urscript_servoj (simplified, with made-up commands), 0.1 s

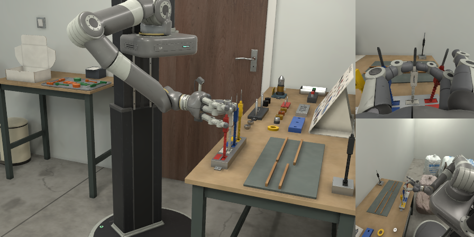R joints 72 94 30 130 -58 -70 64, 520 53 178, 88 47 -1, 47 -88 0, 3, tips 0 -15 156, 30 99 174, 0 11 159, -30 99 175. Torso joints 972. Base. Camera 1550 -913 556, -78 55 -28, 57 82 2
servoj([1.2608, 1.6442, 0.5199, 2.2700, -1.0135, -1.2220, 1.1238])
rq_move(250)
set_thumb([0.000, -0.015, 0.156])
set_index([0.030, 0.099, 0.174])
set_middle([0.000, 0.011, 0.159])
set_ring([-0.030, 0.099, 0.175])
set_torso([0.972])
set_base([0.000, 0.000, 0.0000])

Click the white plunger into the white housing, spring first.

servoj([1.2626, 1.6435, 0.5211, 2.2716, -1.0158, -1.2237, 1.1249])
rq_move(255)
set_thumb([0.000, -0.003, 0.149])
set_index([0.030, 0.094, 0.176])
set_middle([0.000, -0.010, 0.145])
set_ring([-0.030, 0.097, 0.176])
set_base([0.000, 0.000, -0.0001])
